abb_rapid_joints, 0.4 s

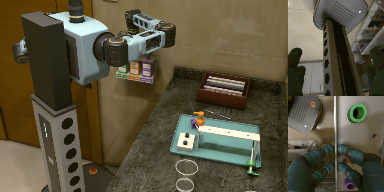R joints 91 5 -90 86 -90 90 -127, 424 66 941, 1 0 -100, 88 47 1, 5, tips 19 -10 130, 19 11 130, -19 11 130, -19 -10 131. L joints -41 40 9 137 -112 106 -32, 156 229 790, -41 -39 -82, 54 -83 13, 112, tips 19 66 131, 19 -66 131, -19 -66 131, -19 66 131. Torso joints 669. Base. Camera -650 -1152 1644, 59 63 -51, 73 -68 1
T_ROB_R: MoveAbsJ [90.6,4.9,-89.8,86.0,-89.9,90.1,-127.2], vmax, fine, tool0;
T_ROB_R: g_MoveTo 5.1;
T_ROB_R: Set_thumb [18.5,-10.4,129.9];
T_ROB_R: Set_index [18.6,10.9,130.1];
T_ROB_R: Set_middle [-18.6,11.1,130.3];
T_ROB_R: Set_ring [-18.6,-10.3,130.8];
T_ROB_L: MoveAbsJ [-40.5,39.6,9.5,137.1,-111.8,105.5,-31.5], vmax, fine, tool0;
T_ROB_L: g_MoveTo 111.7;
T_ROB_L: Set_thumb [18.6,66.1,131.0];
T_ROB_L: Set_index [18.6,-66.1,131.0];
T_ROB_L: Set_middle [-18.6,-66.1,131.0];
T_ROB_L: Set_ring [-18.6,66.1,131.0];
Set_torso [669.4];
Set_base [0.0,0.0,0.0];

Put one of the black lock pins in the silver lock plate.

T_ROB_R: MoveAbsJ [93.0,11.4,-86.4,90.7,-82.8,95.8,-105.6], vmax, fine, tool0;
T_ROB_R: g_MoveTo 22.3;
T_ROB_R: Set_thumb [18.5,-19.1,130.5];
T_ROB_R: Set_index [18.6,19.5,131.1];
T_ROB_R: Set_middle [-18.6,19.7,130.9];
T_ROB_R: Set_ring [-18.6,-19.0,130.7];
T_ROB_L: MoveAbsJ [-40.5,39.6,9.4,137.2,-111.9,105.5,-31.4], vmax, fine, tool0;
Set_base [0.1,0.1,0.0];
